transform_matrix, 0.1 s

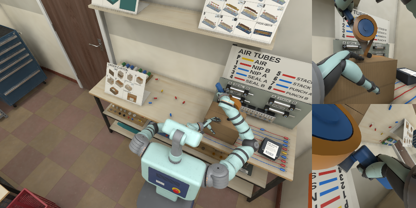R 646 -137 403, 97 -23 4, 21 78 -59, 0, tips 36 55 84, 16 30 81, 4 28 69. L 480 -165 178, 17 -86 -49, -90 7 -44, 81, tips 13 10 103, 18 -88 105, 8 -96 104. Base. Camera -339 -109 1323, 56 29 -77, 42 -91 -4
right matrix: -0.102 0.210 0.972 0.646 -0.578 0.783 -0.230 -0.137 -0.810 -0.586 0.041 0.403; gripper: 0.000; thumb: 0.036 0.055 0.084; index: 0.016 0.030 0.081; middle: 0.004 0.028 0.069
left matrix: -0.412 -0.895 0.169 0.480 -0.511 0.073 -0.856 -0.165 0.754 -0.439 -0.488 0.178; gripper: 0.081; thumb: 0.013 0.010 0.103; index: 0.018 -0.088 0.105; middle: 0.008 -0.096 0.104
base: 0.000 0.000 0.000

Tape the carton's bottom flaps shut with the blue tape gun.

right matrix: -0.105 0.208 0.973 0.649 -0.588 0.776 -0.229 -0.102 -0.802 -0.595 0.040 0.399; thumb: 0.036 0.072 0.067; index: 0.015 0.026 0.077; middle: 0.004 0.027 0.062
left matrix: -0.400 -0.902 0.160 0.482 -0.516 0.077 -0.853 -0.166 0.758 -0.424 -0.496 0.174; gripper: 0.075; thumb: 0.013 0.010 0.104; index: 0.018 -0.089 0.105; middle: 0.003 -0.084 0.107
